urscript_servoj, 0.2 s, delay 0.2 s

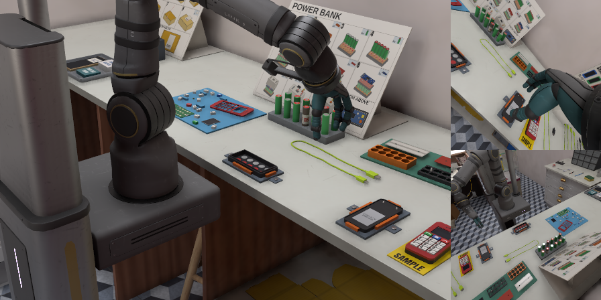R joints 68 -4 4 117 41 61 -88, 300 -257 195, 0 2 -100, 100 9 0, 52, tips 13 7 105, 18 72 106, 3 72 105. Torso joints 507. Base. Camera -480 -923 640, 56 70 -44, 78 -63 0
servoj([1.1887, -0.0772, 0.0648, 2.0449, 0.7171, 1.0623, -1.5364])
rq_move(90)
set_thumb([0.013, 0.007, 0.105])
set_index([0.018, 0.072, 0.106])
set_middle([0.003, 0.072, 0.105])
set_torso([0.507])
set_base([0.000, 0.000, 0.0000])

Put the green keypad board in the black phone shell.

servoj([1.0153, -0.1491, 0.2247, 2.1150, 0.7457, 0.9968, -1.3844])
rq_move(124)
set_thumb([0.013, 0.012, 0.105])
set_index([0.018, 0.067, 0.105])
set_middle([0.003, 0.068, 0.105])
